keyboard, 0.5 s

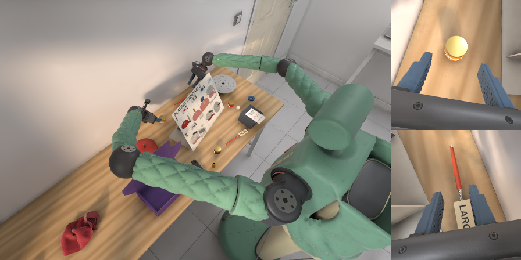R 15 1130 1157, -53 72 -45, -65 0 76, 36. L -212 1154 884, 39 78 50, 79 0 -62, 66. Base. Camera 1249, 3 82 56, 100 -4 0

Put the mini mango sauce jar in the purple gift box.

R> f30 L> f3
